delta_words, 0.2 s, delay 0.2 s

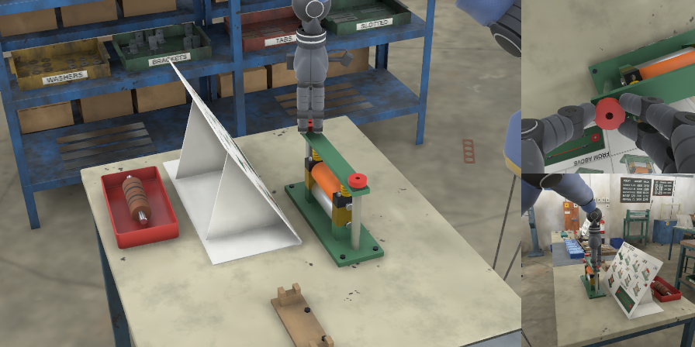R 80 848 1538, -1 100 -1, -6 -1 -100, 23, tips 0 -24 176, 15 21 177, -15 22 178. Base. Camera 1034, -2 54 84, 100 3 0

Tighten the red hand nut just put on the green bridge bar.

R up 2 near 1 cw 44 close 14t500530487i500480492m500478492 B500500500
